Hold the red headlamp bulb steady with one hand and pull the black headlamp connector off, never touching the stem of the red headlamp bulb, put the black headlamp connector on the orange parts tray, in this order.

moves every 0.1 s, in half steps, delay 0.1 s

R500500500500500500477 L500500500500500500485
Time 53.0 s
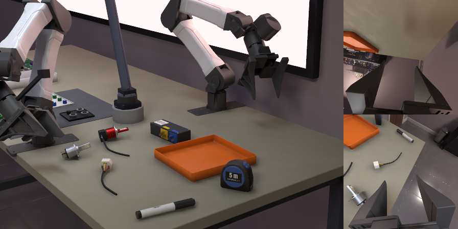C518 R428621575563563454470465411075 L570622659519558421597499523075

R502498502500498500500 L493500497502504500500
R507494503498496500500 L484498491504508499500
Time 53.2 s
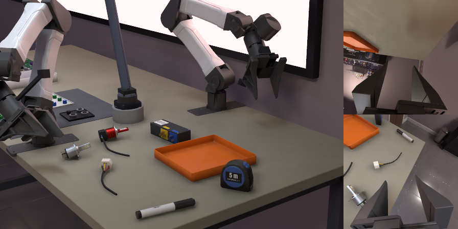C518 R429621575563563454471465411060 L570622659519558421597499523060

R515490503498492502500 L468492482506516499500
R524484505497488503500 L451484472510524498500
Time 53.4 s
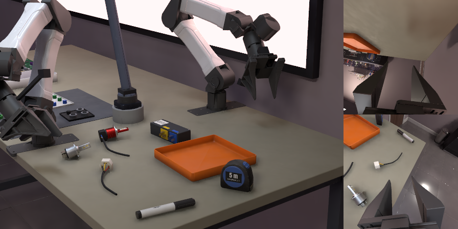C518 R429620575563563455472464411052 L568622658517559421598498519060

R530478506497484505500 L435480463514532499500
R532476507495482505500 L426480461516536499500
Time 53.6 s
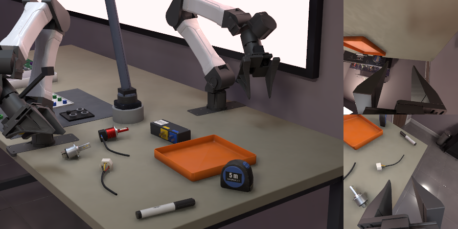C518 R432619576565563457477463410052 L563620654510562422599497510060

R532476507495482505500 L420484462518538496500
R533480509495482505500 L418488462518538496500
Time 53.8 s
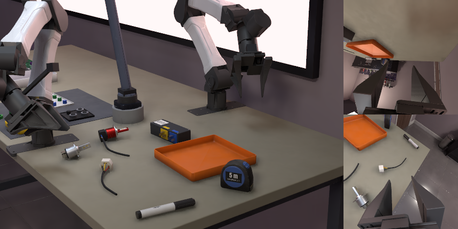C518 R435616577566563461483461409052 L555618650500566425600496498060

R535480509497482505500 L417490465517538494500
R534480507495482505500 L413492466517538494500
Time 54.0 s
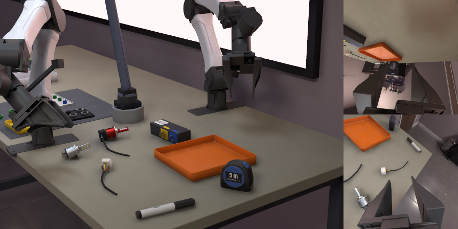C518 R438615578568564464489460409052 L547617646492570429599496485060

R532478505495482505500 L407494469517538494500
R532480505497482507500 L405496469517536494500
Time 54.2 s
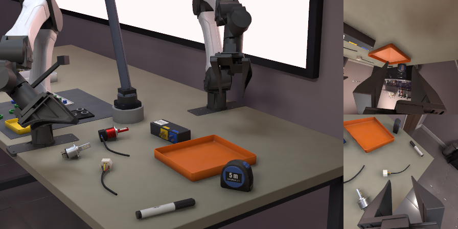C518 R442613578569564467496458409052 L538617643485574434596495472060

R532482507497480507500 L403498470517538492500
R532484507497480505500 L404502472516538490500
